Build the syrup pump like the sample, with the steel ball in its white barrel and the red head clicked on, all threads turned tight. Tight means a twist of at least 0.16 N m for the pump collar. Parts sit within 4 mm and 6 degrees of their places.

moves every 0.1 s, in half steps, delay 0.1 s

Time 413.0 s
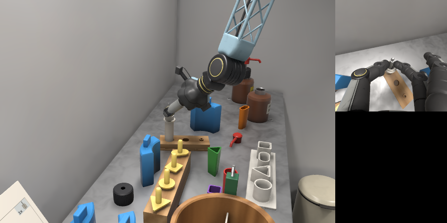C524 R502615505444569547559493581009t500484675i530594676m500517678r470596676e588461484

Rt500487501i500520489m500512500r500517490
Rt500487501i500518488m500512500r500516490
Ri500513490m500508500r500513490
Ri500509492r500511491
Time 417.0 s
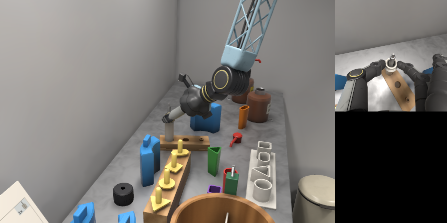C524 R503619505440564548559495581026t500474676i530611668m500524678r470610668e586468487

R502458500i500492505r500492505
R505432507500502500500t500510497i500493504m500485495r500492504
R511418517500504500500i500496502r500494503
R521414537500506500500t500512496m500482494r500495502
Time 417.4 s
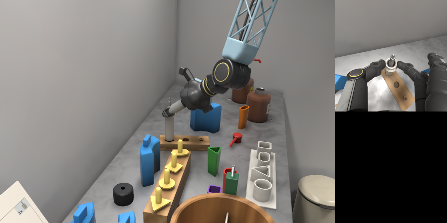C524 R503612505440564548559495581026t500474676i530601674m500524678r470600674e589461486

R533414558500508500500t500514495i500498500m500480492r500496502
R546422573500510500500t500516494i500498501m500477491r500497501
R554430576500510500500t500518493i500497501m500474489
R560438576500510500500t500519493i500497501m500472488
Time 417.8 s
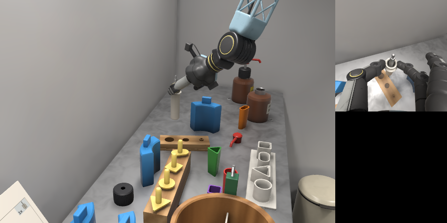C524 R509595516443564551563495577025t500475676i530598675m500523678r470595676e601447484

R566442577500510500500
R572448576500510500500
R577452571500510500500
R582456566500510500500
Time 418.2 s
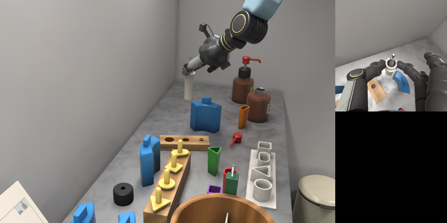C524 R522583531446564555568495573025t500475675i530595676m500523678r470594676e614437486

R587460563500512498500
R594466560500512498500
R596468558500510500500
R601474553500510500500
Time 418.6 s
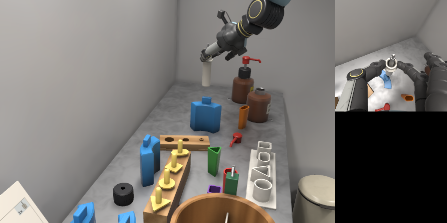C524 R539575545451564559573495568025t500475675i530595676m500523678r470594676e627429486

R602476549500510500500
R604482542500510500500
R607486538500510500500
R611494537500510500500
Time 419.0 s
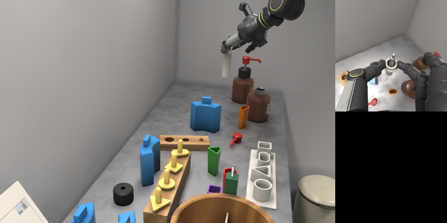C524 R560570555454564562578495563025t500475675i530595676m500523678r470594676e640423487

R610500533500508498500
R605508527500508498500
R596516522500506500500
R580528516500506500500e534510535
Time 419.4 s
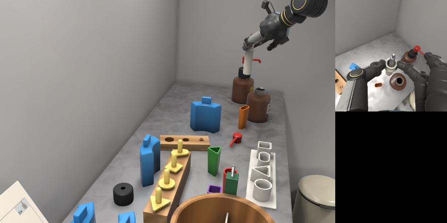C524 R582570562458564564581495558025t500475675i530595676m500523678r470594676e651420488

R565538513
R541544508500504500500
R522542502500504500500
R508534500
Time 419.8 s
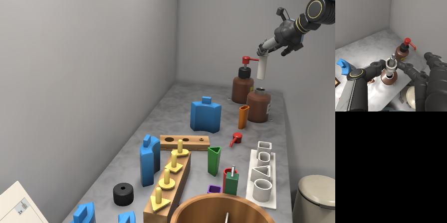C524 R596577565460564565583495556025t500475675i530595676m500523678r470594676e656424496

R504524501
R502514500
hold
hold
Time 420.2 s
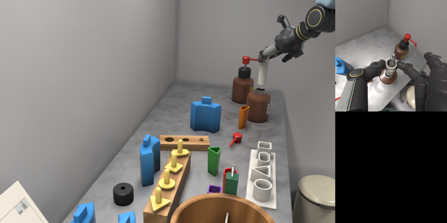C524 R597583566461564566584495555025t500475675i530595676m500523678r470594676e654427502

hold
hold
hold
hold
R500510500
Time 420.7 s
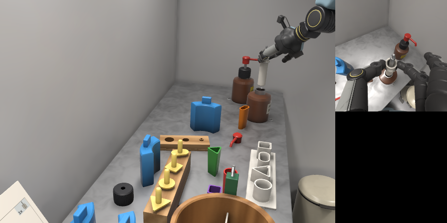C524 R597583565461564566584495555025t500475675i530595676m500523678r470594676e653427502

R498522500
R498524500
R500518500
R502514500
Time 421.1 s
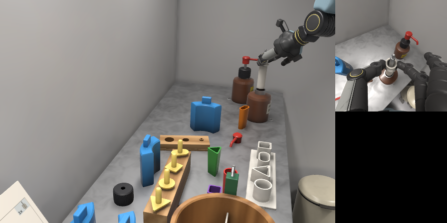C524 R597587566461564566584495555025t500475675i530595676m500523678r470594676e652430505

R500514500
R500514500
R500514498
hold
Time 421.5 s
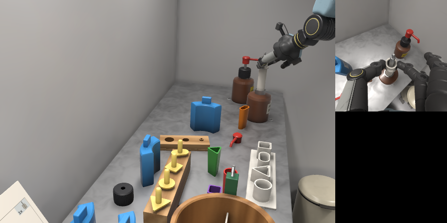C524 R597590565461564566584495555025t500475675i530595676m500523678r470594676e651432508

hold
hold
hold
R500500500
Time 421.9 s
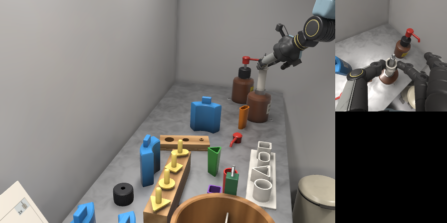C524 R597590565461564566584495555025t500475675i530595676m500523678r470594676e650433509

R500502500
R500510500
R500520500
R500532500
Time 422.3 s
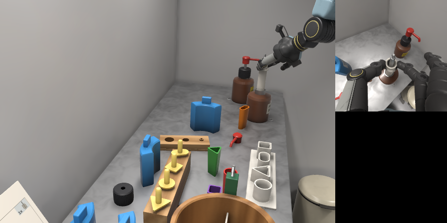C524 R597592565461564566584495555025t500475675i530595676m500523678r470594676e650434510

R500540500
R500546500
R500550500502500500500
R500550500
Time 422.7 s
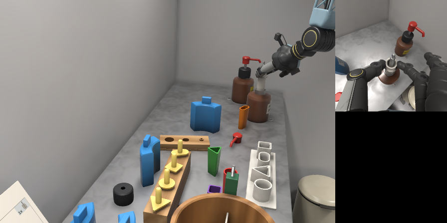C524 R597599566461564566584495555025t500475675i530595676m500523678r470594676e647441517

R500546498
R500538498
R500532498
R500526500
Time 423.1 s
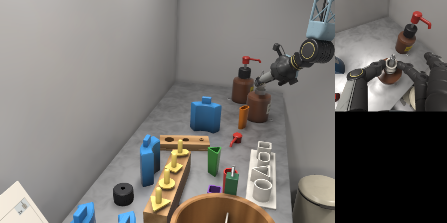C524 R597609565461564566584495554025t500475675i530595676m500523678r470594676e643450524

R500522500
R500514500
R500510500
hold
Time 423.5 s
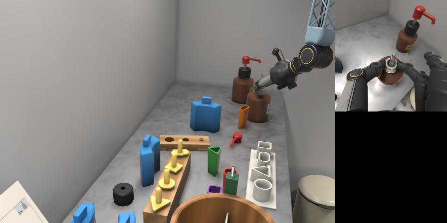C524 R597613566461563567584495554025t500475675i530595676m500523678r470594676e642454528

hold
Rt500514495m500478491
Rt500505499m500492498
R500504500t500499500m500500501
R500502500m500501500
Rt500499500
R500498500t500499500m500500499
R500482500t500497500m500502500
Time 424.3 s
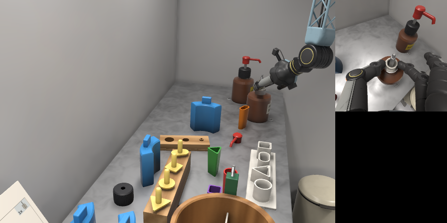C524 R597613566461563567584495554029t500474675i530595676m500526678r470594676e642454528

R500462500t500492500i500510495m500506500r500510495
R500436498t500488500i500519489m500511500r500517491
R495416497498498500500t500487500i500520488m500512500r500517491e538420436
R472406488495492497500t500488500i500519487m500511500r500516490e545410421
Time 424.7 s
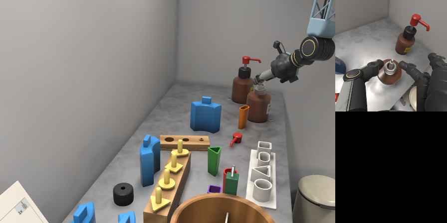C524 R597604565461564566584495555044t500466676i530607670m500533678r470606671e644448523

R445406479491486494500t500488500i500513491m500511500r500514490
R413420466489482494500t500491500i500508494r500511491
R391438455489482494500i500504497r500507494
R378456447489482494500i500501499
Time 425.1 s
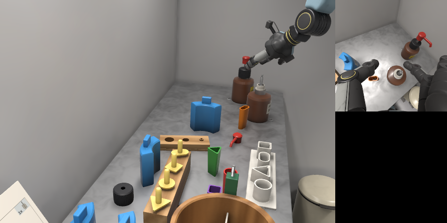C524 R584587560457569558578495563068t500454676i530623658m500545678r470622660e650431505

R377466442489482492500i500502498r500502498
R381476441489482492500
R385482442491482492500r500501499
R397488444491482492500i500503497
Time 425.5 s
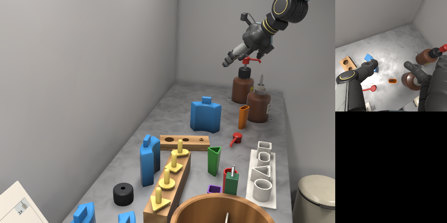C524 R560580548455575548569496572070t500452676i530622659m500546678r470624657e641426492

R405492446491482492500
R415494448491484492500
R422498451493486493500
R428500453495486493500
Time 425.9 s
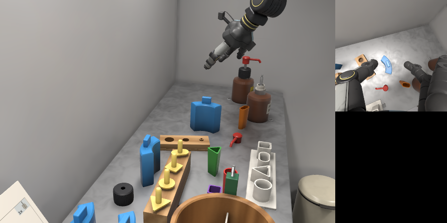C524 R541579537454580538560497580071t500452676i530622659m500546678r470625657e630426482

R432500453495486493500
R434500454493486493500
R434502452493486493500
R437504450495486493500
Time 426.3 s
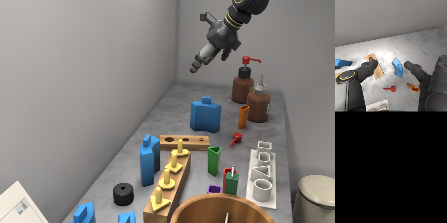C524 R527579527455584530552497586071t500452676i530622659m500546678r470625657e619428472

R435506448496486491500e448520446
R423510435494482489500e442526445
R409516418493478486500e436534446
R401518404493474484500e436540446
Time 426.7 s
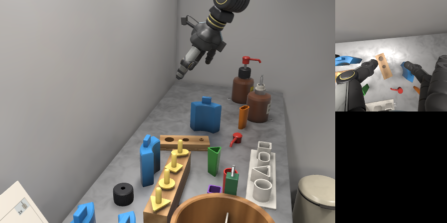C524 R513581514458588521541497591071t500452676i530622659m500546678r470625657e608432461

R404522399493474482500
R411526396493474482500
R416530393493474482500
R420534390495472483500
